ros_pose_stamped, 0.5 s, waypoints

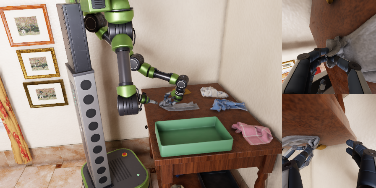R 319 -64 824, 69 46 -56, -55 83 1, 89, tips 0 -54 146, 12 52 147, -12 53 147. L 450 -90 811, -16 80 -58, 12 -57 -82, 0, tips 0 5 141, 12 -8 144, -12 -8 144. Base. Camera -327 -1252 1542, 39 81 -43, 89 -46 -5
right_pose: {position: {x: 0.3188, y: -0.0643, z: 0.8241}, orientation: {x: -0.253, y: 0.847, z: 0.137, w: 0.447}}
right_gripper: {position: 0.0893}
right_thumb: {thumb_x: 0.0000, thumb_y: -0.0539, thumb_z: 0.1457}
right_index: {index_x: 0.0115, index_y: 0.0525, index_z: 0.1468}
right_middle: {middle_x: -0.0115, middle_y: 0.0525, middle_z: 0.1469}
left_pose: {position: {x: 0.4502, y: -0.0897, z: 0.8110}, orientation: {x: -0.884, y: -0.089, z: 0.046, w: 0.457}}
left_gripper: {position: 0.0000}
left_thumb: {thumb_x: 0.0000, thumb_y: 0.0046, thumb_z: 0.1405}
left_index: {index_x: 0.0115, index_y: -0.0083, index_z: 0.1444}
left_middle: {middle_x: -0.0115, middle_y: -0.0083, middle_z: 0.1444}
base: {forward: 0.0000, left: 0.0000, turn_left: 0.000}

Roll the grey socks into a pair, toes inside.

right_pose: {position: {x: 0.3187, y: -0.0640, z: 0.8242}, orientation: {x: -0.253, y: 0.847, z: 0.136, w: 0.447}}
right_gripper: {position: 0.0898}
right_thumb: {thumb_x: 0.0000, thumb_y: -0.0537, thumb_z: 0.1456}
right_index: {index_x: 0.0115, index_y: 0.0526, index_z: 0.1465}
right_middle: {middle_x: -0.0115, middle_y: 0.0526, middle_z: 0.1465}
left_pose: {position: {x: 0.4532, y: -0.1049, z: 0.8050}, orientation: {x: -0.918, y: -0.092, z: 0.040, w: 0.383}}
left_gripper: {position: 0.0084}
left_thumb: {thumb_x: 0.0000, thumb_y: 0.0178, thumb_z: 0.1456}
left_index: {index_x: 0.0115, index_y: -0.0162, index_z: 0.1466}
left_middle: {middle_x: -0.0115, middle_y: -0.0163, middle_z: 0.1465}
